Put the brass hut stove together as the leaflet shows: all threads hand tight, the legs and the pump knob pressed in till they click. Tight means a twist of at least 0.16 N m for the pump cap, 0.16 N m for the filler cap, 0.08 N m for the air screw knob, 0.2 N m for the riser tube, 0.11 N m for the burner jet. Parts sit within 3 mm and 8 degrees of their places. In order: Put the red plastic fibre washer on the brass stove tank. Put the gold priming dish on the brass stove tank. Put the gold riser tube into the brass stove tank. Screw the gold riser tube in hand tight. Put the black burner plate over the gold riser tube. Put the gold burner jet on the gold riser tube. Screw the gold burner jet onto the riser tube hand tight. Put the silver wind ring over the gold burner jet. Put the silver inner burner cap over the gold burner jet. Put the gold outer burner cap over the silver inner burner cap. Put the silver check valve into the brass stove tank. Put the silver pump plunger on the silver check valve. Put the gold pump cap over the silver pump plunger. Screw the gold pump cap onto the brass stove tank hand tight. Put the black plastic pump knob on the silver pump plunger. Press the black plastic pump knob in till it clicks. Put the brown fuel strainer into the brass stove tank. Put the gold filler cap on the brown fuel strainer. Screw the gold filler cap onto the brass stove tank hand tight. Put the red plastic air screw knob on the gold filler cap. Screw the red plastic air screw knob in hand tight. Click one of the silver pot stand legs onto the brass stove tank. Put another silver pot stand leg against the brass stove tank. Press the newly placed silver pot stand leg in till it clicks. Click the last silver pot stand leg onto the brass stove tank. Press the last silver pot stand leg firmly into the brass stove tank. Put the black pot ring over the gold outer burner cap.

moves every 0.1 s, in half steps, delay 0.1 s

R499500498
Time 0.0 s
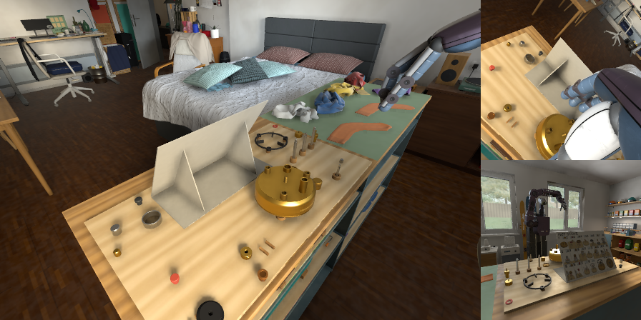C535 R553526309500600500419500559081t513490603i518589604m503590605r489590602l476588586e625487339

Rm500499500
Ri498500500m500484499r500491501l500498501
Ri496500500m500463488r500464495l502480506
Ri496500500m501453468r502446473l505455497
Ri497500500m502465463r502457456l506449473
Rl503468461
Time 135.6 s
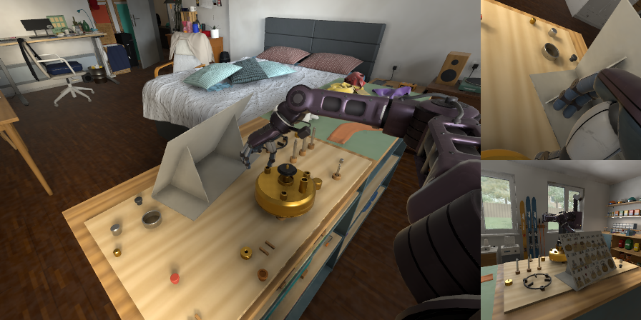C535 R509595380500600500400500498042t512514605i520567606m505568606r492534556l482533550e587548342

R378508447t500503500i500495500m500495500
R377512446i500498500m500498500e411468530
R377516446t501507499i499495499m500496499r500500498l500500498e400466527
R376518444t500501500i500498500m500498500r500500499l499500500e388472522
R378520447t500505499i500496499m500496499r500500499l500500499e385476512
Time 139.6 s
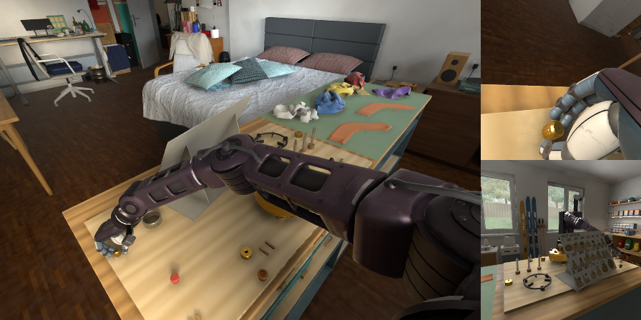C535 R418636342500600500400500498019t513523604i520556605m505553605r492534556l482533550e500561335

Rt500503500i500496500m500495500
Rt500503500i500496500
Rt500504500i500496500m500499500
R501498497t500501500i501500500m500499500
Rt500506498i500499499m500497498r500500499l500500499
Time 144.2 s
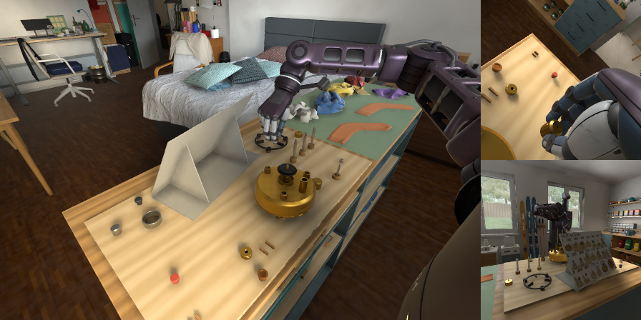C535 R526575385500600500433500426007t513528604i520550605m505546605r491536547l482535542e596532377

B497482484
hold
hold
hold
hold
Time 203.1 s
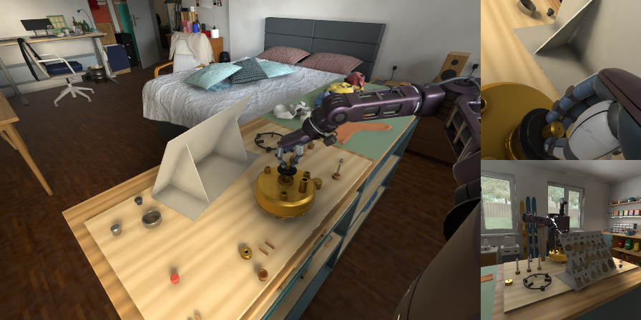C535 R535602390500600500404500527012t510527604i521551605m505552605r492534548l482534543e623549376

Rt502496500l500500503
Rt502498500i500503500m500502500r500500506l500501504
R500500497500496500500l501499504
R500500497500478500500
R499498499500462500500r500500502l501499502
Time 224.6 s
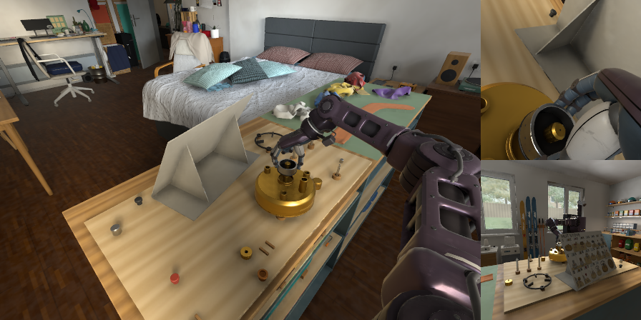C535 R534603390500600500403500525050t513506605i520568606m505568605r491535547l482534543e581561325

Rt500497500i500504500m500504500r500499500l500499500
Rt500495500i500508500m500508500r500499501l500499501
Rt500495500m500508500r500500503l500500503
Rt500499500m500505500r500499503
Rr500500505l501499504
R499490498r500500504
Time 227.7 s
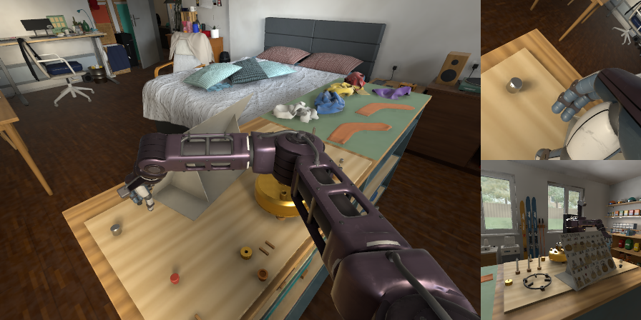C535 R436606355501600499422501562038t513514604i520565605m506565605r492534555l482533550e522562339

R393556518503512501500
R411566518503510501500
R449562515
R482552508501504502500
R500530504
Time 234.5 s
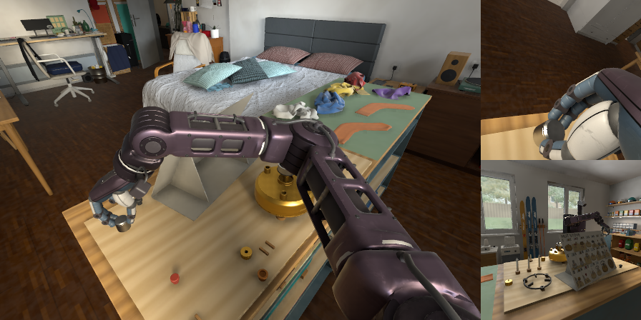C535 R443586326500600500400500497018t513523604i520554605m505554605r492536547l482535542e530557340

B485475507
B481469509
B478463511
B476457512
B474453513
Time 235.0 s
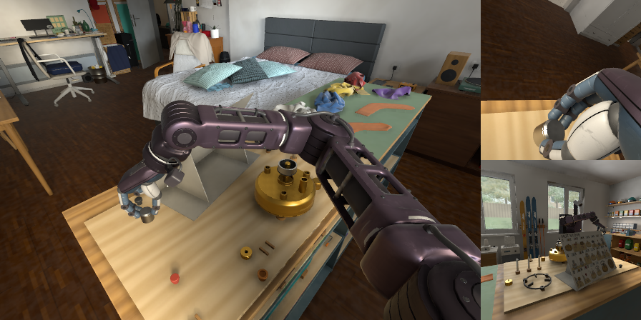C535 R454586332500600500400500495018t513523604i520554605m505554605r492536547l482535542e541557349

B471449515
B468445516
B466442517
B465439517
B465438517
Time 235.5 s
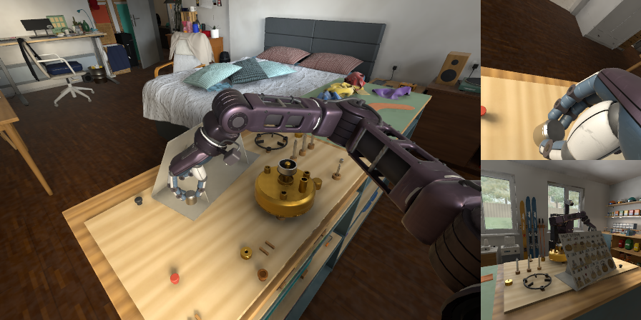C535 R475586344500600500401500489018t513523604i520554605m505554605r492536547l482535542e561557366

B465437518
B464436519
B464437518
B464437518
B465439517
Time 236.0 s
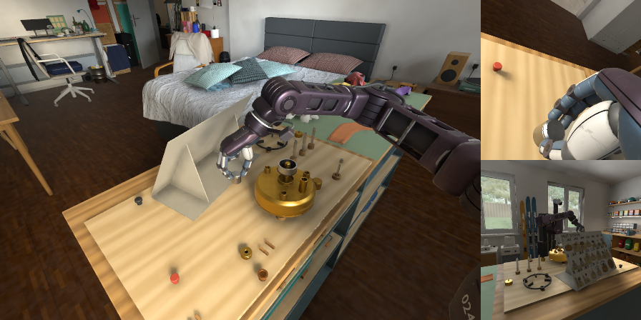C535 R499586362500600499402500482018t513523604i520554605m505554605r492536547l482535542e583557389

B467443516
B469446515
R498500494502500499500 B471449515
B474454513
B476459512
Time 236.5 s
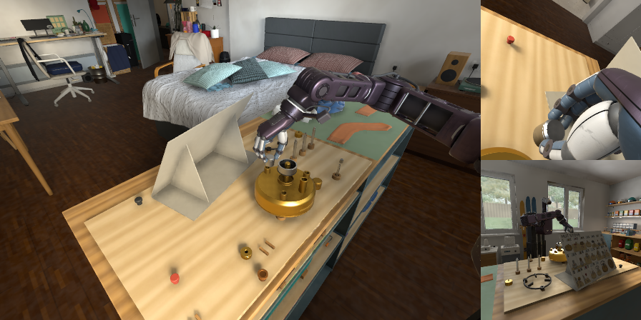C535 R521586378500600500403500477018t513523604i520554605m505554605r492536547l482535542e603557410

B479464510
R499498496 B482470509
B486475507
B490482505
B493489503
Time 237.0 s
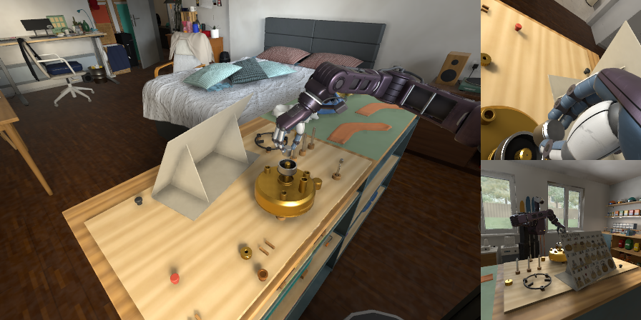C535 R533586389500600500404500473018t513523604i520554605m505554605r492536547l482535542e613556424

B497495502
hold
hold
hold
hold
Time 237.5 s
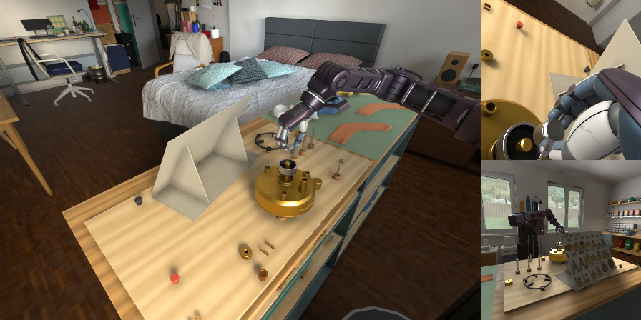C535 R534586390500600500404500472018t513523604i520554605m505554605r492536547l482535542e615556426

hold
hold
hold
R499514498
R500528500
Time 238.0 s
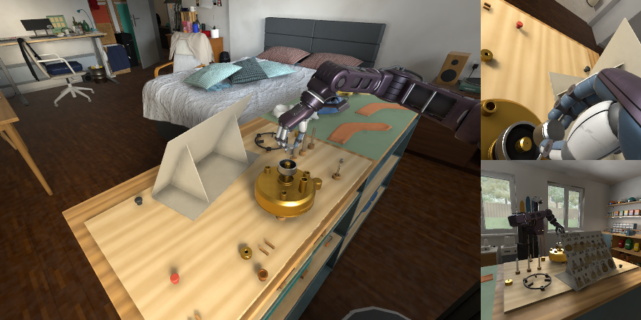C535 R534586390500600500404500472018t513523604i520554605m505554605r492536547l482535542e615557426

R501534502
R500530500
R501516498
R501506496
hold
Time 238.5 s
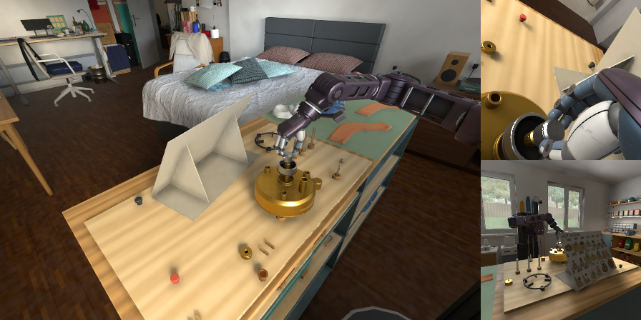C535 R534593391500600500404500472018t513523604i520554605m505554605r492536547l482535542e616559426

hold
R501502496499500498500
R502508493499500496500
R502514493
R501520496
R501522498
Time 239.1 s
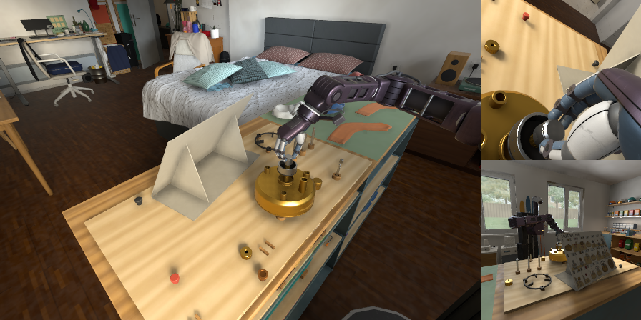C535 R534596390502600499404502472018t513523604i520554605m505554605r492536547l482535542e615560426

R501520498
R501512498
hold
Rt500514496m499492497r499501500
hold
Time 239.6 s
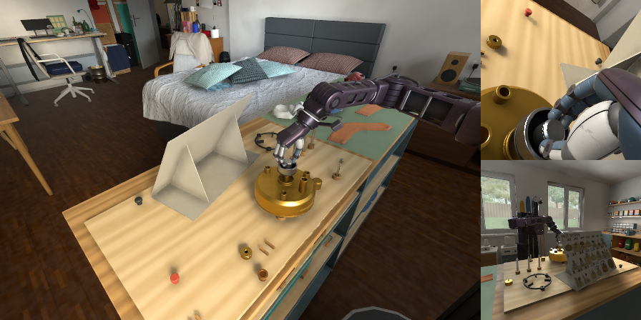C535 R534600390502600500404502472018t513523604i520554605m505554605r492536547l482535542e616562426

Rt500510498i500495499m500494498
Rt500503499i500498499m501498499r501500500
Rt500499500i500501500m501501500r501499500
Rt500497500i500504500m500503500
Rt501496500i500506500m500505500
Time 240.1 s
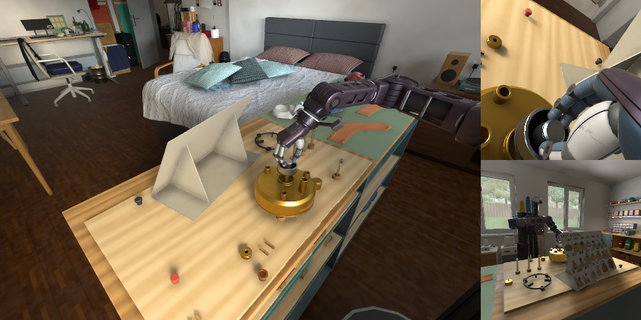C535 R535600390502600499404502472020t512521604i520554605m506554605r492536547l482535542e616562426

Rt501485500i500515500m500517500r499500503l501498502
Rt500488500m500514500r500499503l500498504
Rt500490500i500511500r500499506l501498504
Rt500497500m500506500l500499504
R499500498t500499500i500501500r500499504l500500503
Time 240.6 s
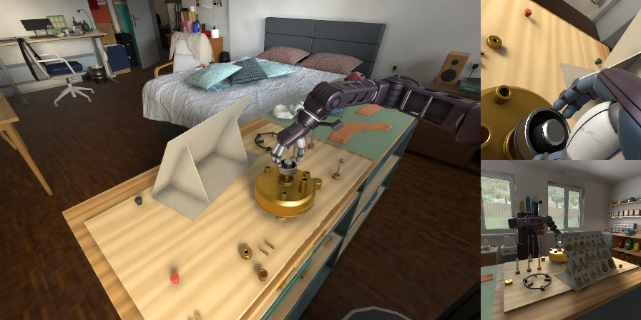C535 R535599390502600499404502472049t513508605i520570605m506569605r492534552l482533546e616562426

R499496498t500501500m500501500r500500502
R501478498t500501500m500499500r500500502l500500501
R499460504502502499500l500500501
R489464536502514499500
R484482571501530502500l500500501
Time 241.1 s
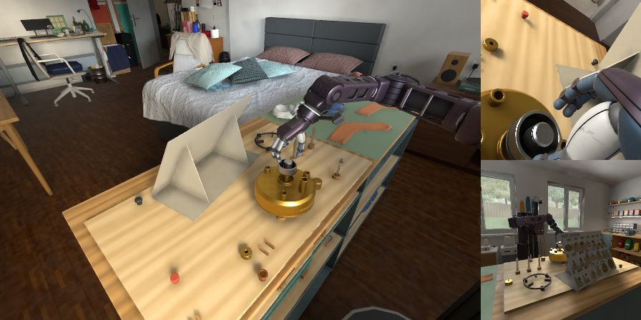C535 R534594392502600500403502474050t513508605i520570605m506571605r492534555l482533549e615560426

R503508590501548502500
R532532591501562502500
R568548562501564502500
R595554524502556501500
R606558494502546501500
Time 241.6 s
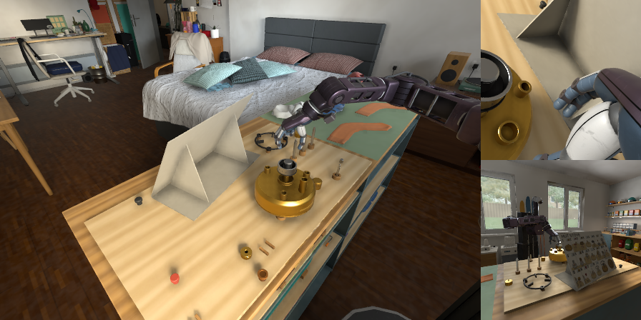C535 R542601412501600499402501522049t513508605i520570605m506571605r492534556l482533550e626561429

R604564480500538500500
R588570472500528500500
R569572473500520500500
R539564481499510498500
R514550490499504498500
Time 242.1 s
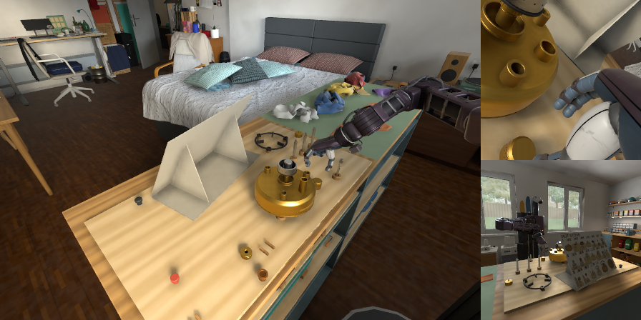C535 R565619407499600500412499548049t513508605i520570605m506571605r492534556l482533550e644564430

R503528495
R499508498
hold
hold
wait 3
R498500499
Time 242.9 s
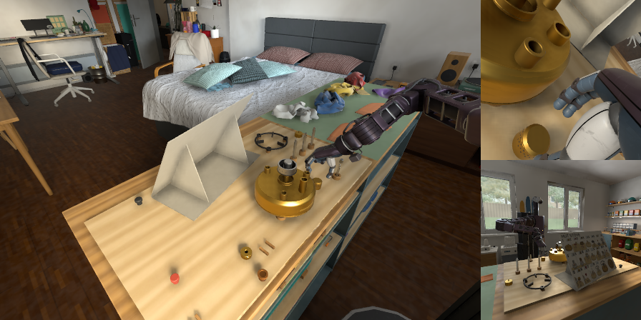C535 R566624406500600500413500549049t513508605i520570605m506571605r492534556l482533550e643566430

hold
hold
hold
R502516499
R502532499
R501540498
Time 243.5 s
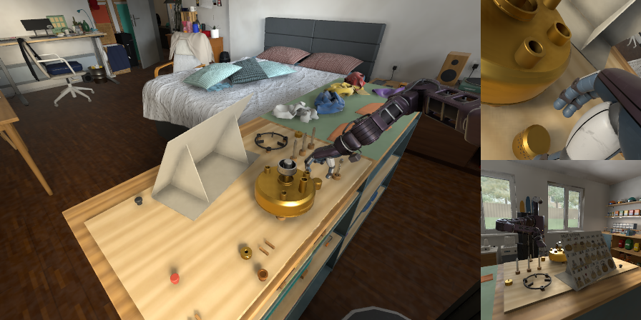C535 R566625407500600500413500549049t513508605i520570605m506571605r492534556l482533550e643566430

R501538498e492504500
R499522498
hold
hold
hold
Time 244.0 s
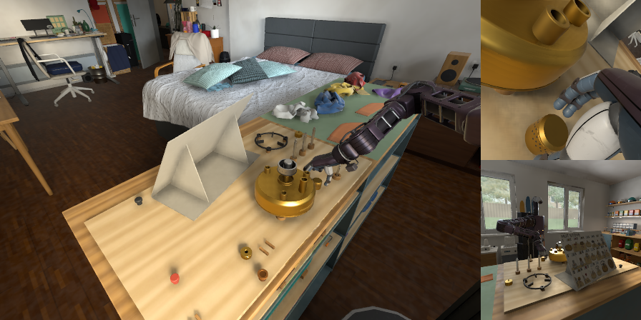C535 R566632407500600500413500549049t513508605i520570605m506571605r492534556l482533550e641567430

Rt500505500i500495500m500495500
hold
Ri500495500m500495500
Rt500504500i500495500m500495500
Rt500504500i500495500m500495500
Rt500504500i500495500m500495500
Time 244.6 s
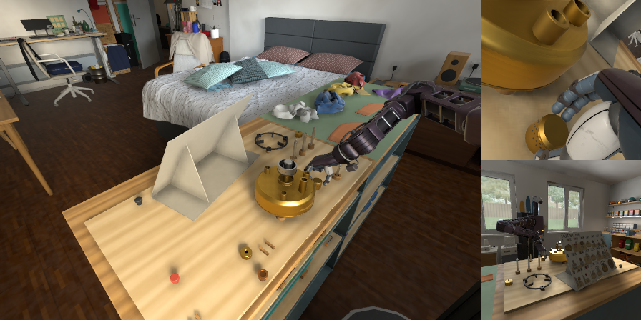C535 R566632407500600500413500549037t513514605i520563605m506564605r492534556l482533550e641567430

Rt500504500i500495500m500495500
Rt500501500i500495500m500495500
Ri500499500m500499500
Rt500507498i499498499m500498499r500500499
Rt501514497i499496499m500496498r500500497l501500498
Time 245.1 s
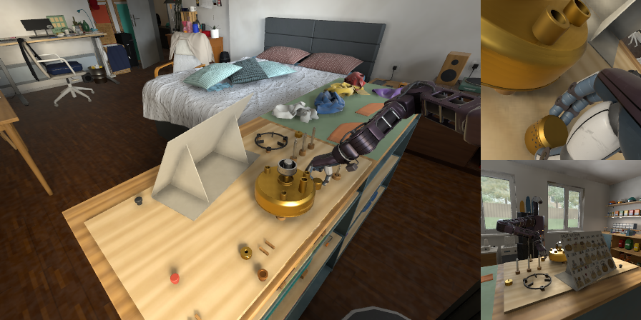C535 R566632407500600500413500549031t513515605i520559605m506559605r492534556l482533550e641567430

Rt501517497i499494499m499494498
R499486498t501514497i499493499
R499462498t501514497i499491498m500492498r500500498l501500498
R495430495500496500500r500500498
R485400490500488500500r500500498l500500498
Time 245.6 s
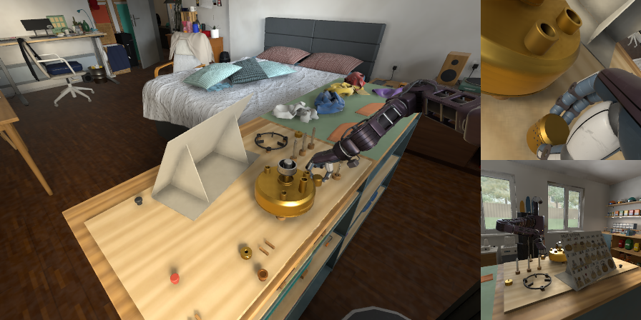C535 R566627407500600500413500548028t513519604i520559605m505559605r492534552l483533547e642567430

R468388482500478500500i499492498r499500498l500500498
R449384470502464499500
R432394462502452499500r500500498l500500498
R415402454500440500500
R408420450500436500500
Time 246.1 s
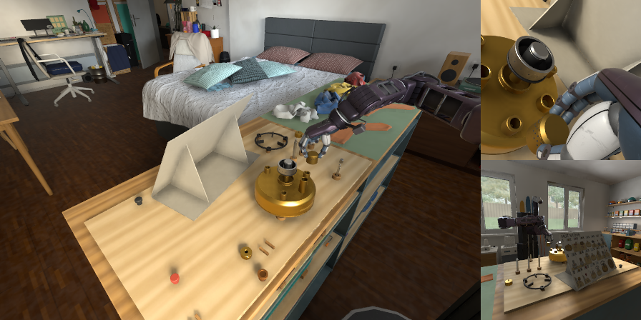C535 R554599400500600501402500520028t513518604i520559605m505559605r492534549l482533544e636561430

R403434447500432500500r500501499l500501499
R422466457500444500500e424482479
R453504473501466502500
R483522490501484502500
R499516496t500514497r499501499l500501500
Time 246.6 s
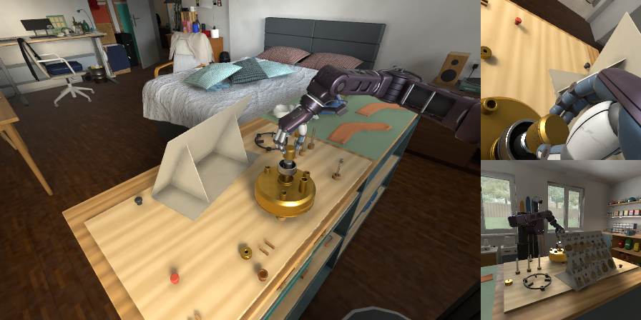C535 R534590390500600500404500473028t513518604i520559605m505559605r492535548l482534543e616557426

hold
hold
hold
hold
hold
R504498499
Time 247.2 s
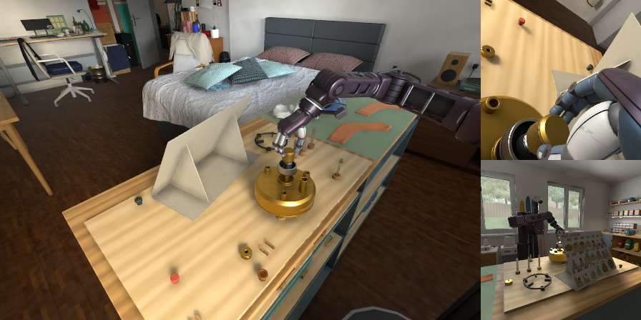C535 R534591390500600500404500472028t512518604i520559605m505559605r491535547l482535543e615558426

hold
hold
hold
R503504495
R503510495498500501500
R503520497
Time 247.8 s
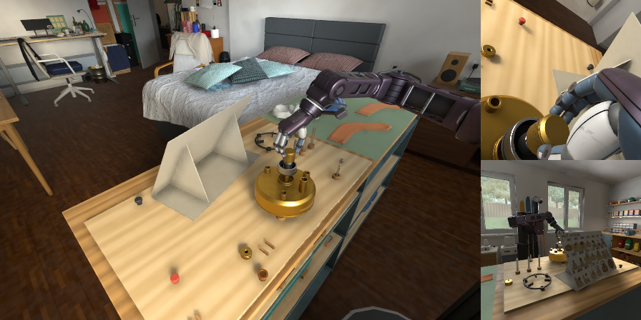C535 R535591390500600500404500472028t512518604i520559605m505559605r491535547l482535543e616558426

R501526498
R501528498
R501526498
R501516498
hold
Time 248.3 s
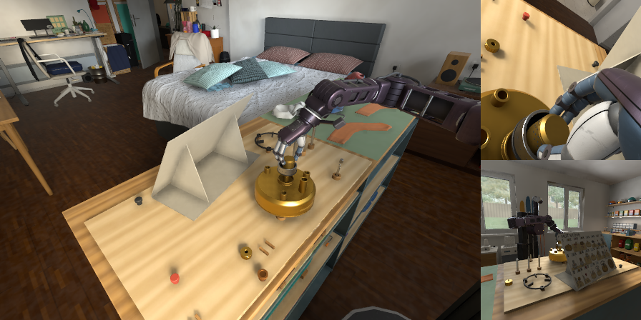C535 R535598390500600499404500472028t512518604i520559605m505559605r491535547l482535543e617561427

Rt502514497m500492497r500501499
hold
hold
hold
Rt501507499i500496499m500496499
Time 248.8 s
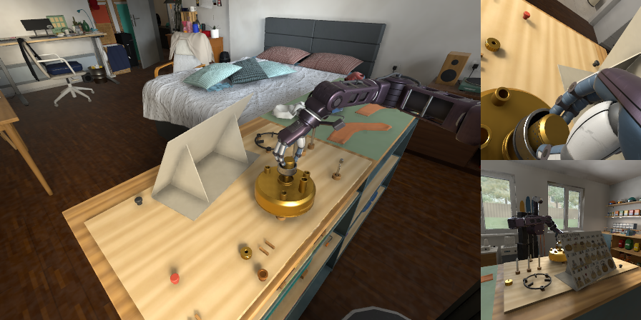C535 R535598390500600499404500472028t513518604i520559605m506559605r491536547l482535543e617561427

Rt499500500i500499500m500500501
Rt500498500i500502500m500502500
Rt500496500i500504500m500504500
Rt500494500i500507500m500507499r500500501l500500501
Rt500495500r500497503l500499503
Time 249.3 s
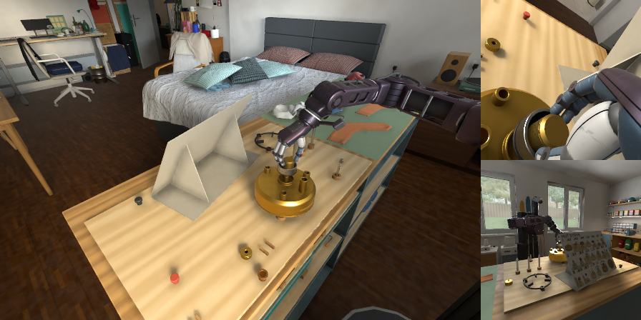C535 R535598390500600499404500472035t513515605i520562605m506562605r491536547l482535543e617561427

Rt500498500r500499504
Rr500498504l501499504
R501486498r500500505l500500503
R501464498
R520454511l500500501
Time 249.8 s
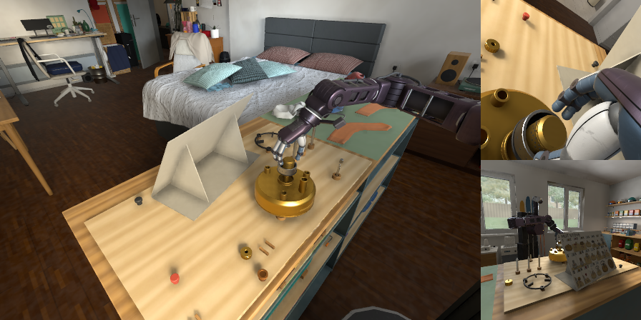C535 R535596390500600499404500472043t513511605i520567605m506567605r491534553l482534548e617561427

R554460539r500500502
R560472546l501500501
R536488526
Rl500500501
Rl500499501
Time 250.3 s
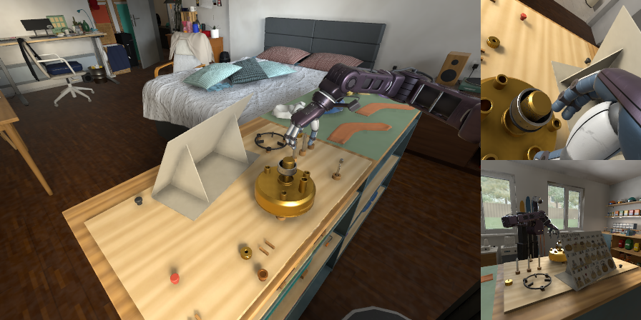C535 R544589397499600499404499472043t513512605i520567605m506567605r491534556l482534549e627559429

hold
hold
R544504534t500505500i500495500m500495500
R586510568
R609516583t500505500i500495500
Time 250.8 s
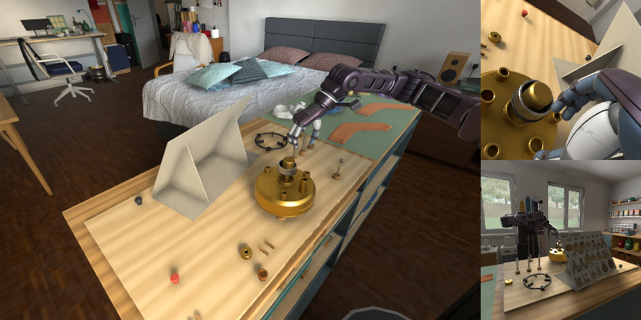C535 R549590402500600499404500472038t513514605i520564605m506565605r491534556l482533550e631559430

R606522579502500499500t500501500i500499500
R599530577t500505499i499497500m500498500r500500499e612500487
R597536578t500503500m500498500r500500499e606500480
R595542576t500505499i499497499e593502475
R594548574t500499500i500499500m500501500r500500501
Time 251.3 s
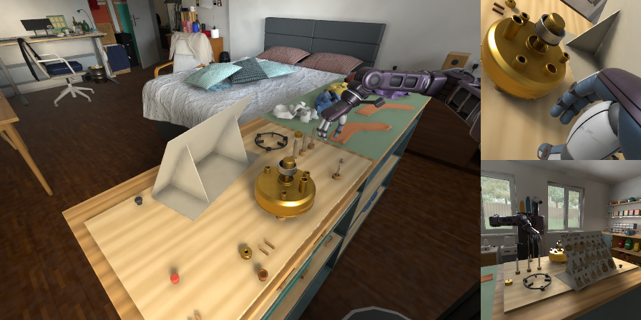C535 R577598424499600500404499472028t513519604i520560605m506561605r491534555l482533550e662559427

R592560573t500499500m500499500r500500501
R585570569
R568582554
R551590542
R527578524
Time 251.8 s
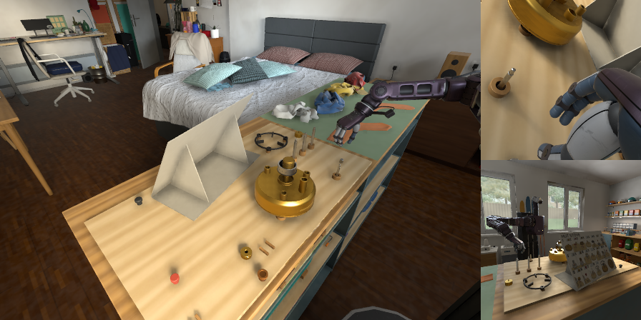C535 R599616441499600499404499473028t513519604i520559605m506560605r491534556l482533550e678559421

R510558508
R501530498
hold
hold
R498498499
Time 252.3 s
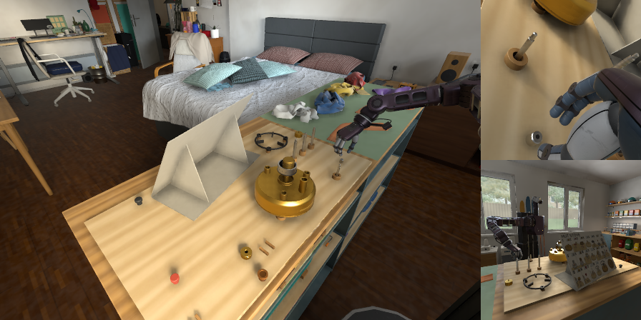C535 R602627443500600500404500472028t513519604i520559605m506559605r491534556l482533550e677560421

R498502499
R497516497
R497530495
R497538497
R497536497
R498522499
